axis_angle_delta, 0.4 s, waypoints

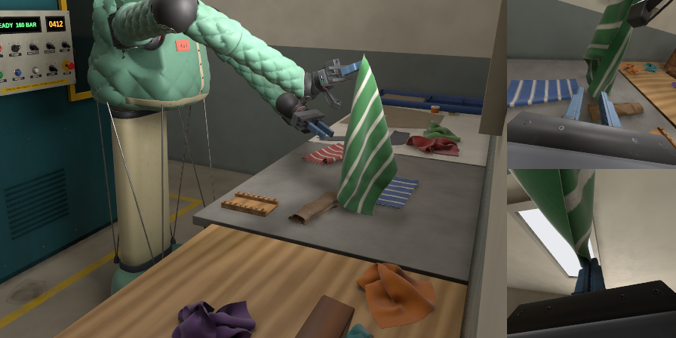R 910 -174 1238, 89 -16 42, 19 98 -3, 2. L 777 -76 992, 88 -36 -32, -38 -93 0, 29. Base. Camera 1350 -1549 1393, -47 82 -32, 86 51 2

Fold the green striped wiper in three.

right position: -0.1 0.1 0.1; rotation: -0.22 -0.77 0.60 0.9; gripper: 0.0
left position: 0.0 0.1 0.1; rotation: -0.69 -0.72 -0.01 0.5
base: 0.0 0.0 0.0
